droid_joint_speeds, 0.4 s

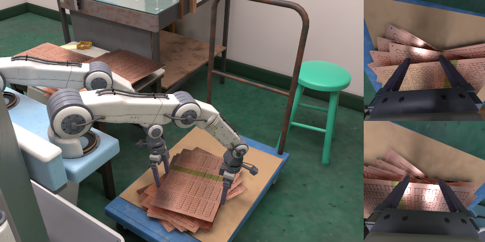R joints 32 96 46 6 42 -140, 725 -443 223, -2 9 -100, -97 -24 0, 80. L joints -42 92 58 11 24 -44, 660 -182 219, 3 -13 -99, 97 24 0, 80. Torso joints 344. Camera -215 -891 1284, 67 47 -57, 57 -82 0

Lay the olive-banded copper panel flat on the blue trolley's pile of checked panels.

[0.00, 0.11, -0.15, -0.01, 0.04, 0.00, 0.00, 0.00, 0.07, -0.08, -0.01, 0.02, 0.00, 0.00, 0.000]
